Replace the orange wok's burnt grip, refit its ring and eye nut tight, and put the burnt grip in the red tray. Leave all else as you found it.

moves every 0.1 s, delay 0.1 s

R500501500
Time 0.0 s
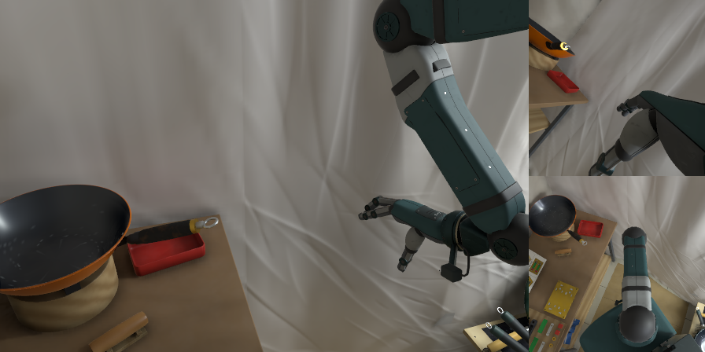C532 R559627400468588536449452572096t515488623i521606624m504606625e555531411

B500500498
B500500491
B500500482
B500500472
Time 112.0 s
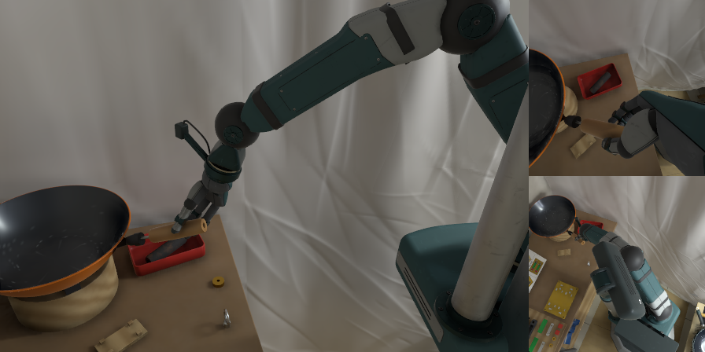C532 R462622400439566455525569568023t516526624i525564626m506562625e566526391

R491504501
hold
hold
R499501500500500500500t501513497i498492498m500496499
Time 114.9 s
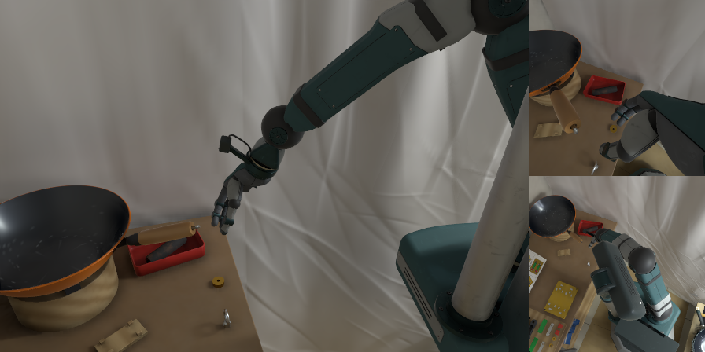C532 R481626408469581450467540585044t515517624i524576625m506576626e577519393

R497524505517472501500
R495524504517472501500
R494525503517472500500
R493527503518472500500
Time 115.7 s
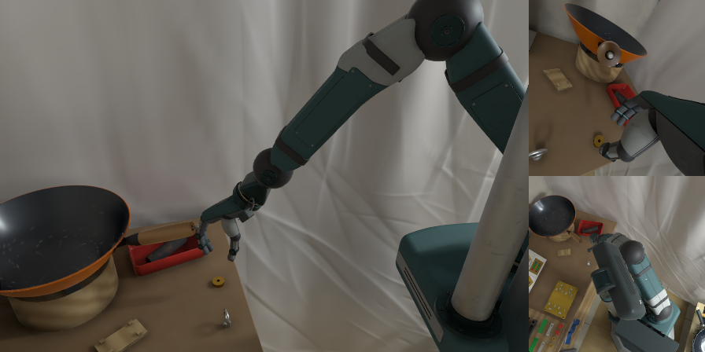C532 R477648413499599485410505543044t515517624i524576625m506577626e563529397

R496530500512483500500
R498527500507491501500
R500522500
R500513500500500500500
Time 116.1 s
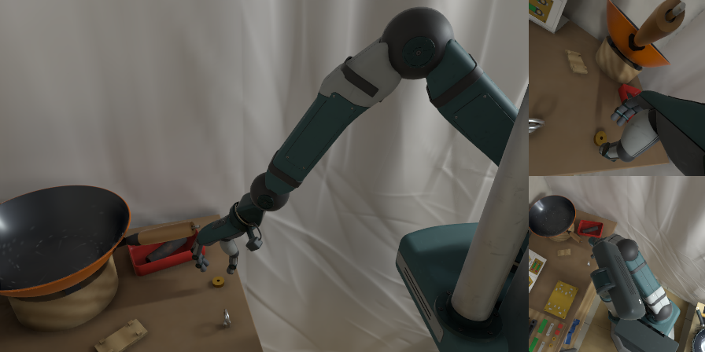C532 R475660413500600500403500524044t515517624i524576625m506577626e555536398

R500505500
hold
hold
hold
R500508501t500502500m500499500
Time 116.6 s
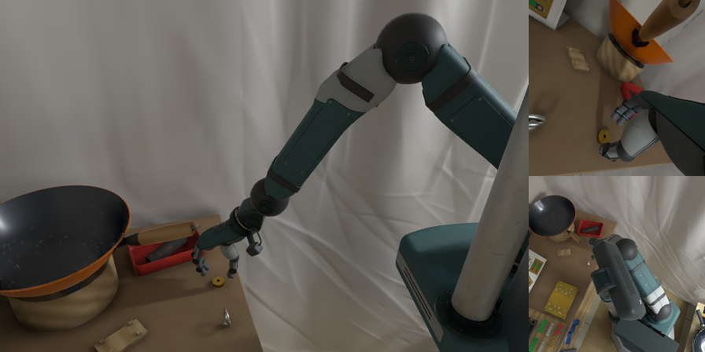C532 R476662413500600500403500524044t515517624i524576625m506577626e553538398

R499515501t500507499i499497500m500496499
R499516501t500502500i500500501m500499500
R500513500t500507499i499497500m500496499
R501509500t500501500i500497500m500497500
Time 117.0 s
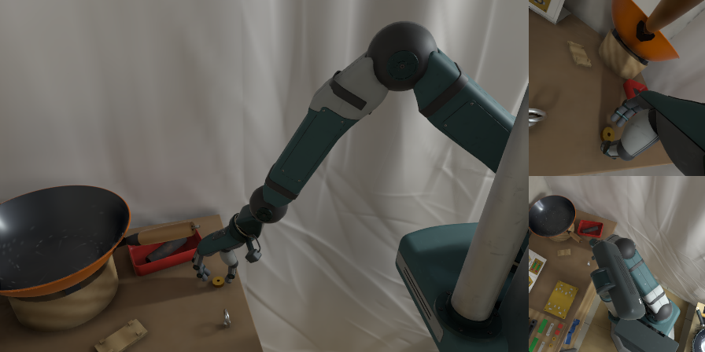C532 R475667414500600500403500524039t515521624i524575626m506574625e551541399

R500506500t500504499
R500504500t500498500i501500500m500501500
Rt500503500i500498500m500499500
Rt500498501i500499500m500500501
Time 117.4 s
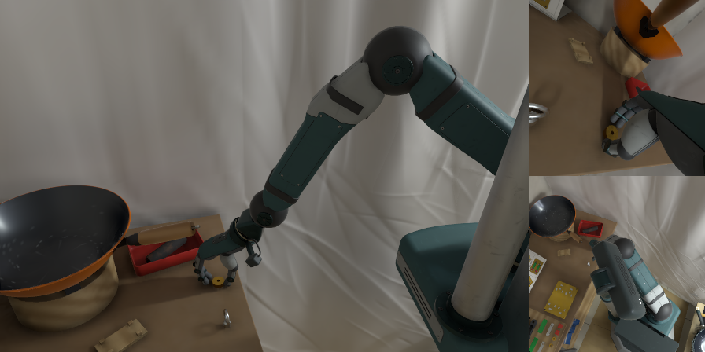C532 R475669414500600500403500524032t515524624i524571625m506572625e550543399

Rm500499500
Rt500503500i500495500m500495500
Rt500504500
Rt500504500i500495500m500495500
Rt500504500i500495500m500495500
R500502500i500495500m500495500
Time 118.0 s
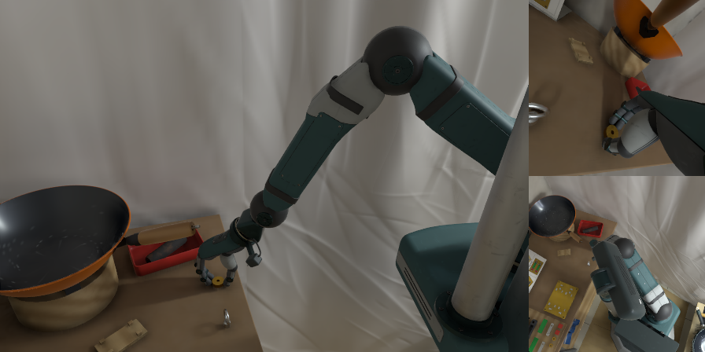C532 R475669414500600500403500524025t516527624i524566625m506567625e550543399

R500503500t500504500i500495500m500495500
R500504500t500499500i500495500m500501500
Rt500503499i500499499m500499499
Rt500508498i499498499m500497499
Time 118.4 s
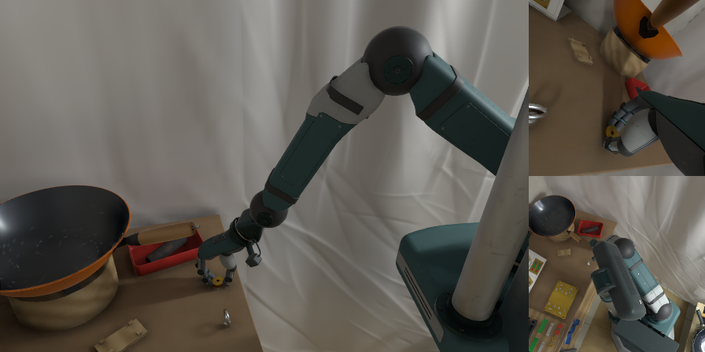C532 R475669414500600500403500524020t516527625i524562626m506563626e550543399

Rt501512497i499497498m500495498
R501504500i499496499m500495498
hold
hold
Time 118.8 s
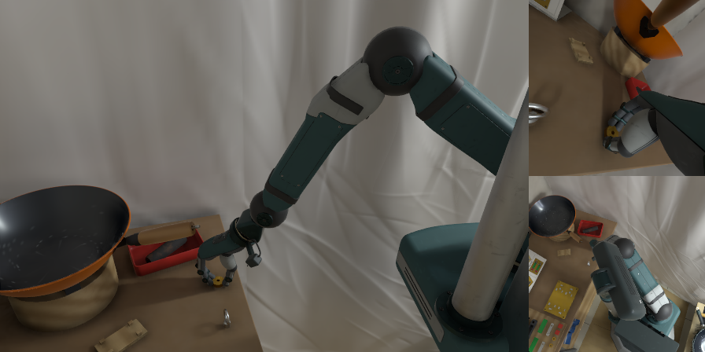C532 R475669414500600500403500524019t515529624i524561625m506563625e550543399

hold
hold
hold
R500495500
R501486500
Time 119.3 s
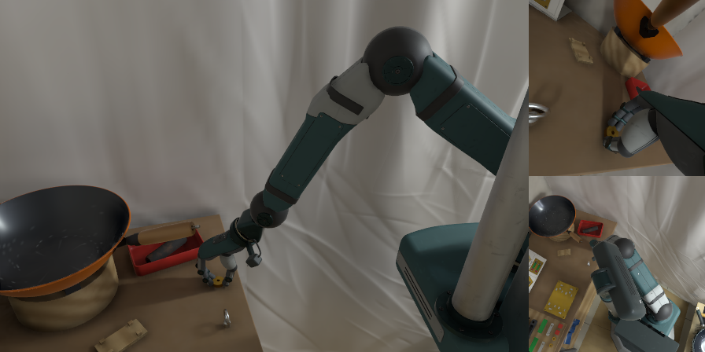C532 R475669414500600500403500524019t516529624i524561625m507563625e550543399

R502477500501500502500t500508498
R505473498501500505500t500507499i500497499m500496499
R512470494503500512500
R521467489504499519500
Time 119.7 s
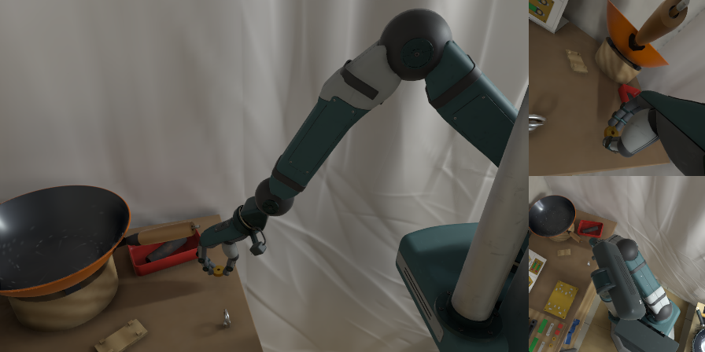C532 R476659413495600501403494524019t516528624i524561625m507563625e555536398

R528464486506499525500t500508498
R529463484506498528500t500509497i499497499
R523463484506498530500t501510497m499495498
R516465484505498530500i499496499m499494498
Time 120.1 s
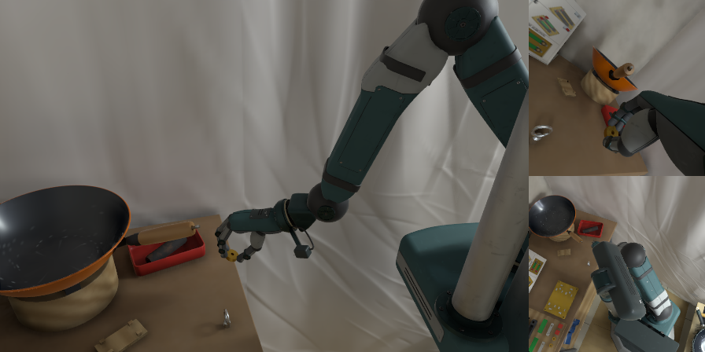C532 R486642408459591509412458520019t515529624i524561625m507564625e565526395

R508466484505497530500
R500468484505497530500
R493470485504496530500
R488472486504496529500
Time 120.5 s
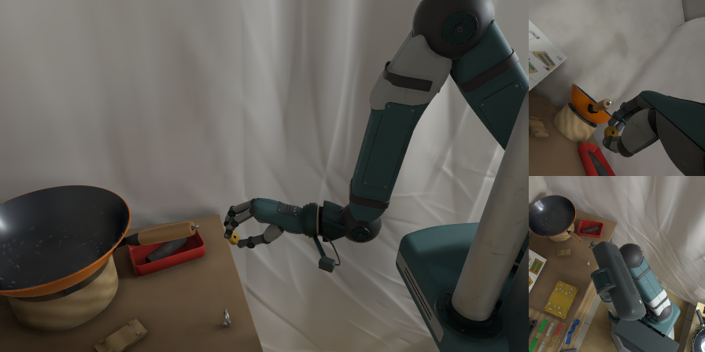C532 R487626401424564512437423513018t516529624i524561625m506563625e563527393

R485476488503497526500
R484482490502497521500
R483493494501498513500
R484501498501499506500t500508498m500495498
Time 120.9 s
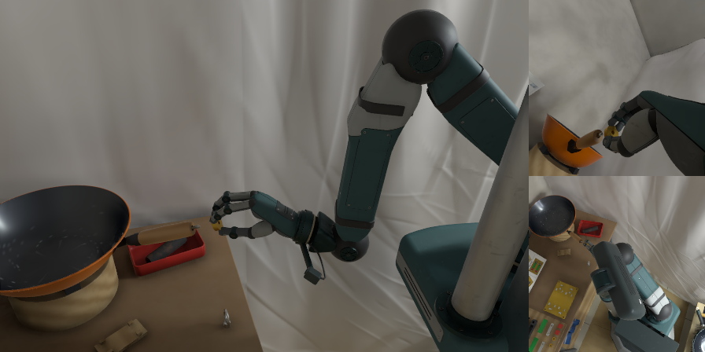C532 R481615397407535510465406507018t516529624i524561625m506563625e554536392

R490503500t500507498i499497499m500496498
hold
hold
hold
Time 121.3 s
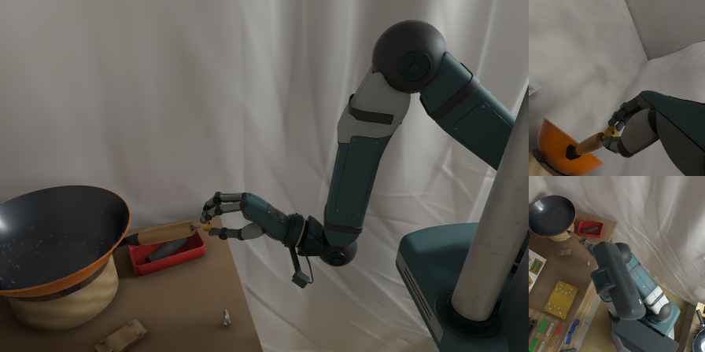C532 R477616397406532510468405507019t516529624i523561625m506563625e551539392

hold
R497503500
R495504500t499507499
R495504500
R496504500
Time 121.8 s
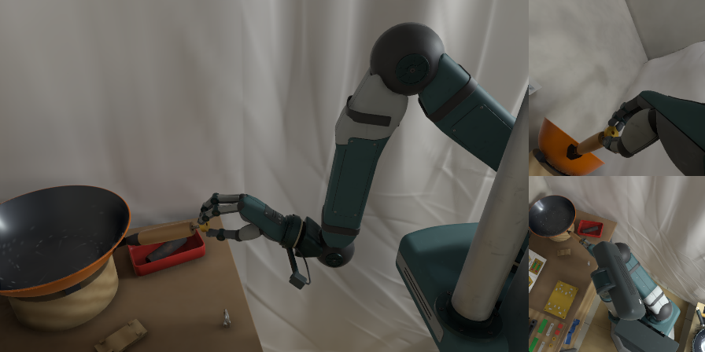C532 R476616397406532510468405506019t515528624i523561625m506563625e550540392

R496503500
R496502500
hold
hold
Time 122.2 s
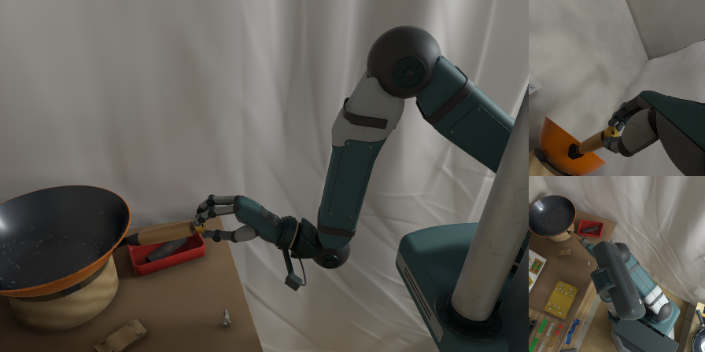C532 R474617397406532510468405506019t515528624i523561625m506563625e550541392

R500501500
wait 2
R498502500
R495503501
R494503501
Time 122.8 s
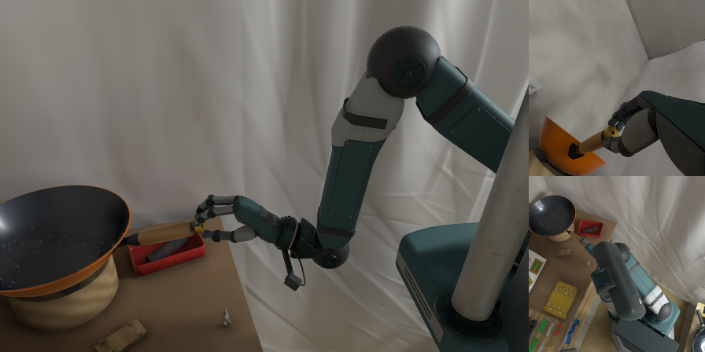C532 R473617397406532510468405506019t515528624i523561625m506563625e549541392

R494503501
hold
R499502500
hold
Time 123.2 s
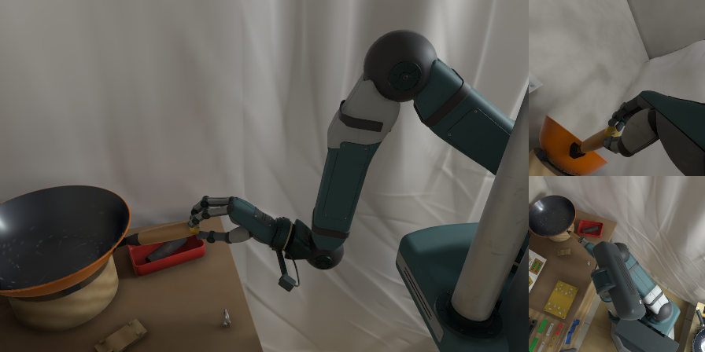C532 R471618397406532510468405506019t515528624i523561625m506563625e548542392

hold
Rt501506499i500499500m500497500
Rt500502500m500499500
Rt500499500i500501500m500501500
Rt500497500i500503500m500503500
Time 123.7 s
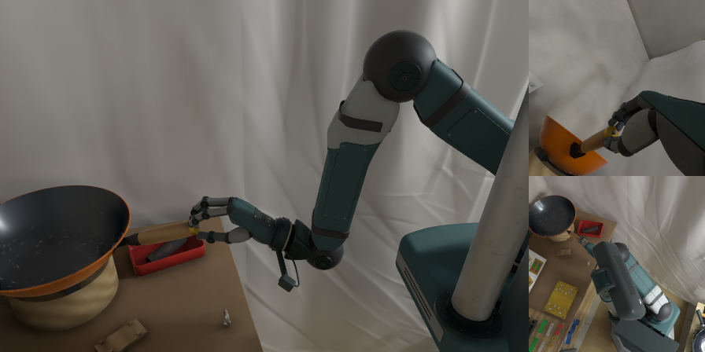C532 R471618397406532510468405506020t515528625i523562625m506564626e548542392

Rt500495500i500505500m500505500
Rt500484500i500517500m500516500
Rt500487500
Rt500492500i500511500
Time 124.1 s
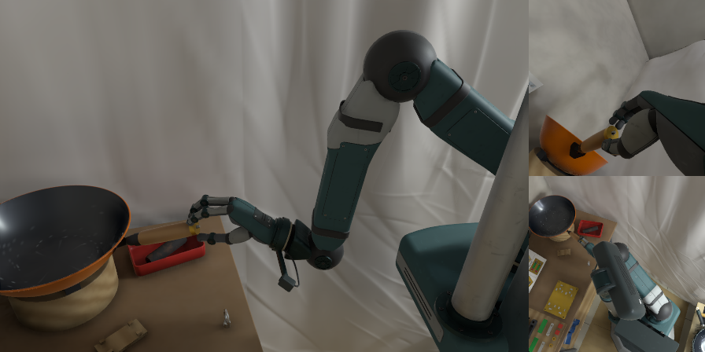C532 R471618397406532510468405506034t515521625i524569626m506571626e548542392

hold
hold
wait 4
R502500500
R511497499
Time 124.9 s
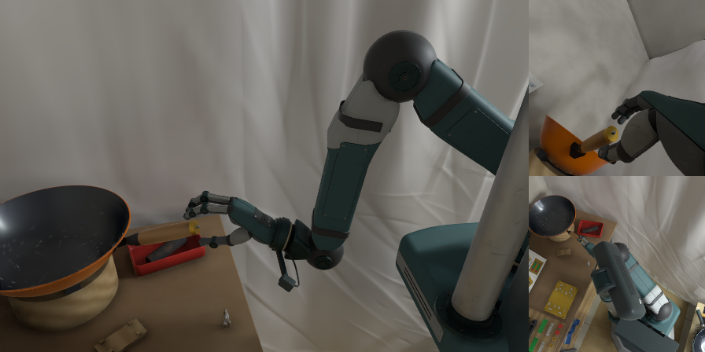C532 R471618397406532510468405506052t515513625i524580626m506581626e548542392

R522494497500500499500
R528497494499500494500
R527504492499499487500
R521514490498499478500
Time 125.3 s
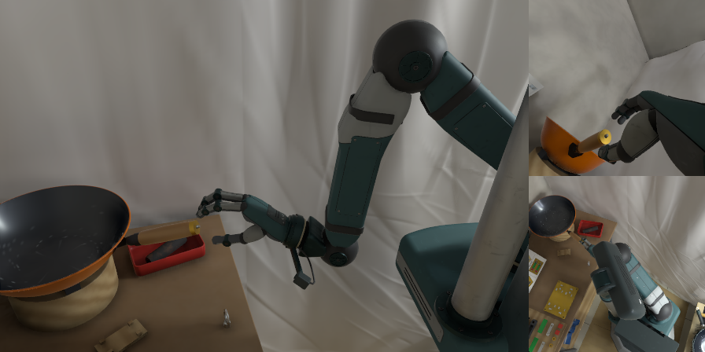C532 R479617396407536510465407507052t515513625i524580626m506581626e552538391

R514523489497498471500
R509528488497498468500
R505529488498497467500
R500530490498497466500
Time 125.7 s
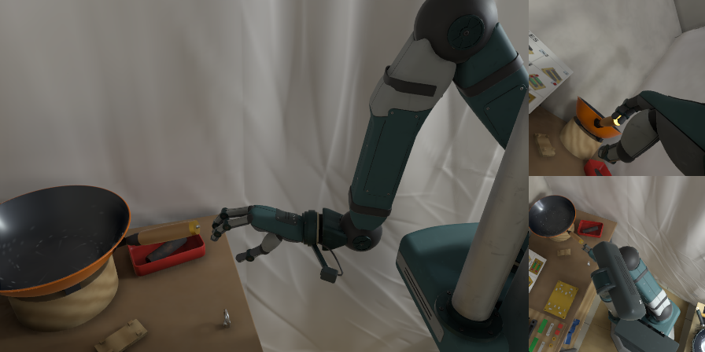C532 R486626391427568506432427508052t515513625i524580626m506581626e564526388

R495531491498498466500
R490532492498498466500
R487533493499498467500
R488532494499498472500
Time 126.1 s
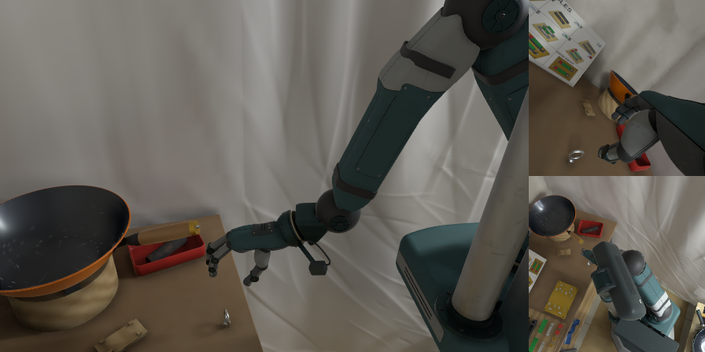C532 R486640387467594501406467507052t515513625i524580626m506581626e570522386

R490531495499498477500
R495527497499499487500
R498522499500500495500
R501513500
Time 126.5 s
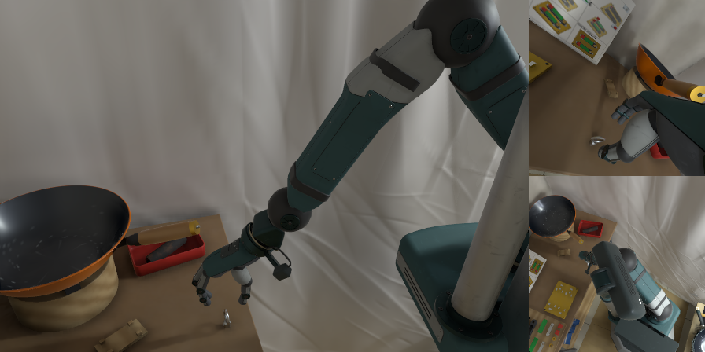C532 R483653385499600500400499504052t515513625i524580626m506581626e561529386

hold
hold
R500501500
hold
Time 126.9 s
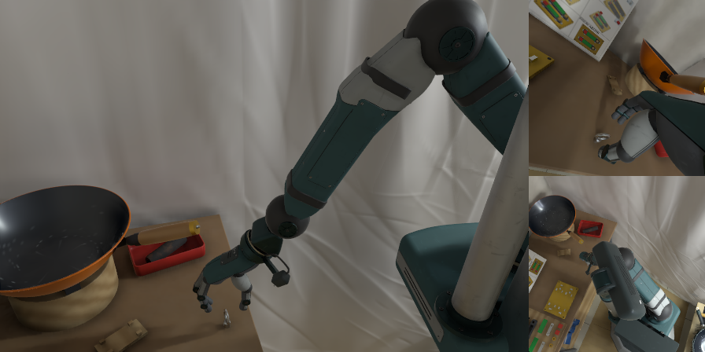C532 R483656385500600500400500504052t515513625i524580626m506581626e559530386

hold
R500509500t500506500i500495500m500495500
R500518500
R500523500t500506500i500495500m500495500
R501522500t500506500i500495500m500495500
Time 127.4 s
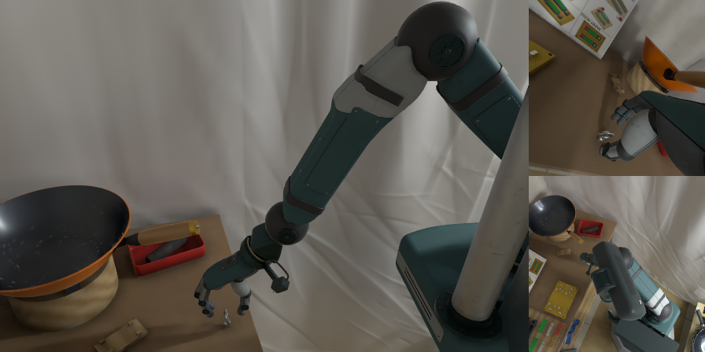C532 R483661385500600500400500504043t515518625i524576626m506577626e557533386

R501520500i500495500m500495500
R501516500t500505500i500495500m500494500
R501510500t500506500i500494500m500494500
R500504500t500506500i500494500m500494500
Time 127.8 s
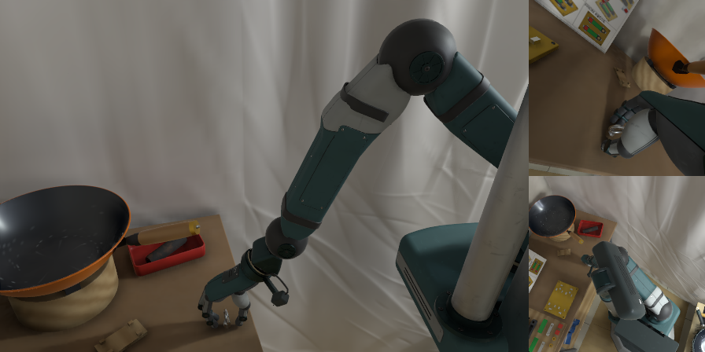C532 R483668385500600500400500504031t515524625i524570626m506570626e552538386

Rt500506500i500494500m500494500
Rt500506500i500494500m500494500
Rt500506500i500494500m500494500
Rt500506500i500494500m500494500
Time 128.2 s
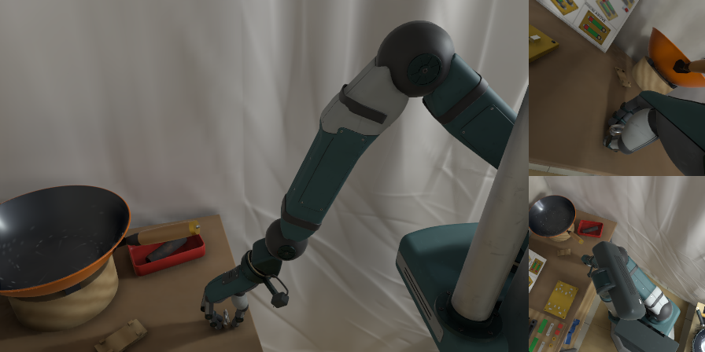C532 R483669385500600500400500504016t515531625i524562626m506563626e551538386

Rt500507500i500494500m500494500
Rt500507499i500494499m500494499
Rt500502499i500497499m500494499
Rt500506498i500497499m500498499
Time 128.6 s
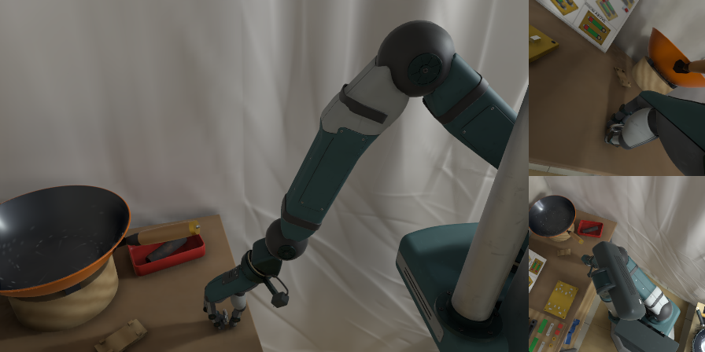C532 R483669385500600500400500504006t515536625i524556626m506557626e551538386

Rt501510497i499496499m500497498
Rt501515495i499495498m500496497
Rt501513496
Ri498494498
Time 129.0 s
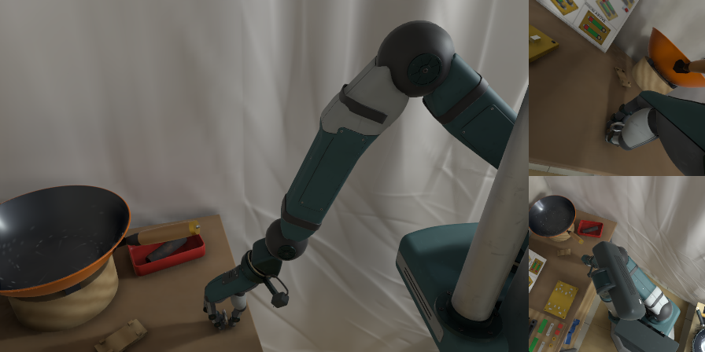C532 R483669385500600500400500504004t515537624i524556626m506557625e551538386

R500499500
R500491500
R501482500500500501500
R501474501500500504500
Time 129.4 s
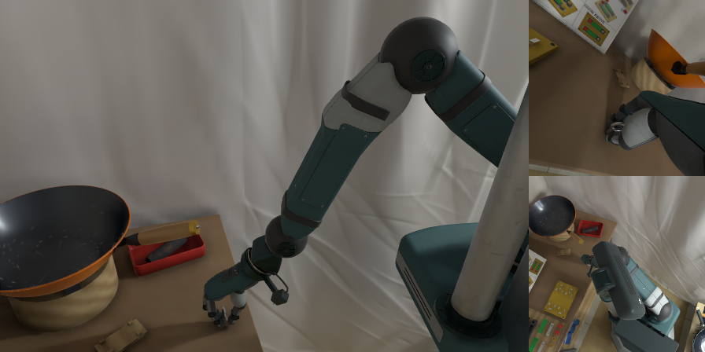C532 R483666385500600500400500504004t515538625i524556626m506557625e552537386

R501469502500501508500
R502465505501502517500
R504464508501502526500
R504463510501503531500
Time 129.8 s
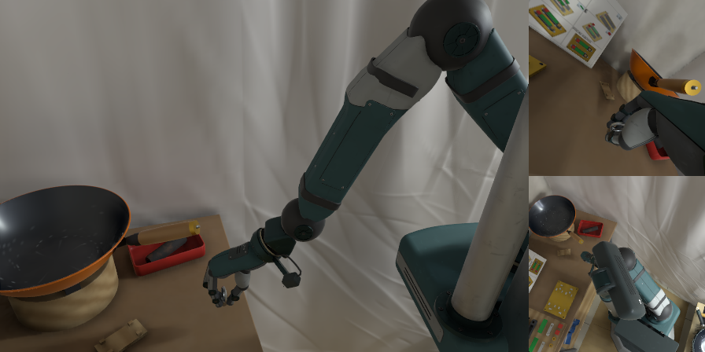C532 R483652387481598501402481506004t515538625i524556626m506557625e561529386

R503463511502503533500
R503463511502503534500
R503463511502503534500
R503464511502503534500
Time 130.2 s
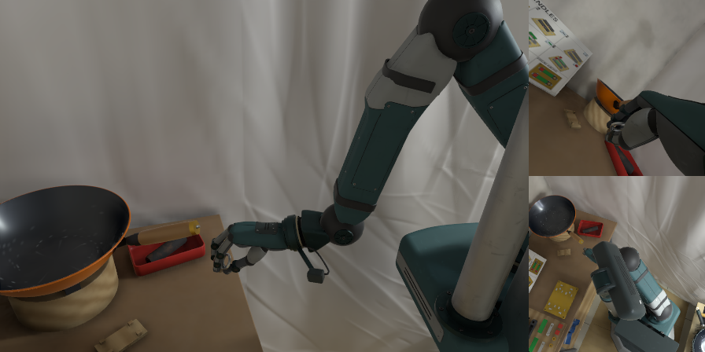C532 R483634391438578504422438509004t515537625i524556626m506557625e564527388

R502465510503502534500
R500470509503502531500
R497476508502502526500
R491488507501501517500
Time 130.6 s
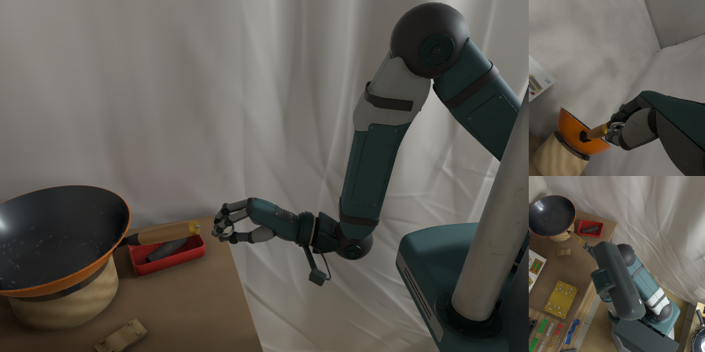C532 R482618396410543509457410508004t515537625i524556626m506557625e556533390

R486499505501501508500
R489503502501500503500
hold
hold
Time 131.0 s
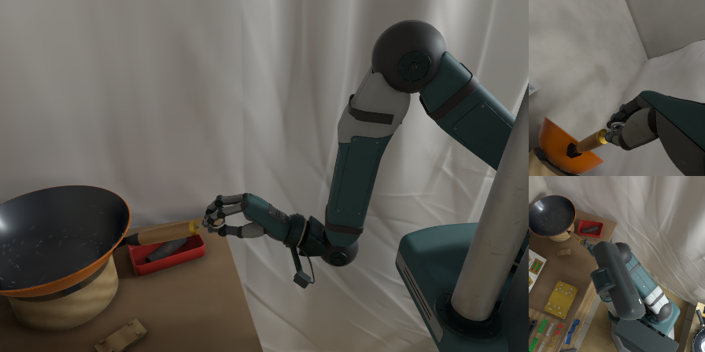C532 R477616397406533510468406507004t515537625i524556626m506557625e551539392

R500501500
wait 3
R497503501
R494505501
R493505501
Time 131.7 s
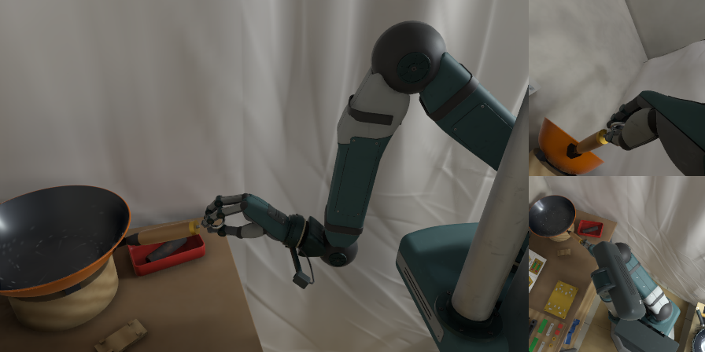C532 R477616397406533510468406507004t515537625i524556626m506557625e551540392

R495503500
R496502500
R497502500
R498502500
